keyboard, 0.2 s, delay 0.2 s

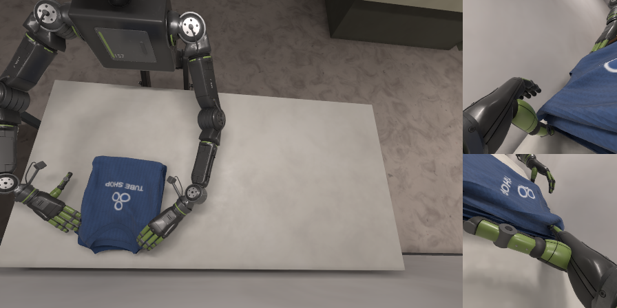R -537 937 53, 22 96 -15, 81 -27 -52, 96, tips 122 2 32, 27 144 97, 3 154 101, -18 145 97, -40 121 88. L -209 861 -33, -48 75 -46, 55 66 51, 80, tips 15 1 125, 21 -94 125, 4 -94 126, -13 -95 122, -27 -94 107. Base. Camera 1740, 9 95 31, 100 -10 0

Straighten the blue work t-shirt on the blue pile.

R> r1 L> d1 r2
